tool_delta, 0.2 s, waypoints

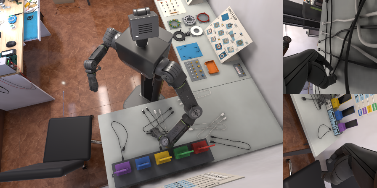R -377 1135 506, -37 90 -21, 49 0 -87, 15, tips 13 20 104, 13 59 105, 5 36 62, -9 33 55, -18 33 50. L 70 1312 197, -58 81 -5, 9 0 -100, 4, tips 13 -28 102, 14 -52 103, 5 -36 59, -8 -34 53, -18 -33 48. Base. Camera 2103, -1 93 38, 100 1 0

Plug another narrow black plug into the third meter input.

R500500500500500500501t500500500i500500500m500500500r500500500l500500500 L492500505500500500511t499508502i499494502m500500503r500500502l500500501
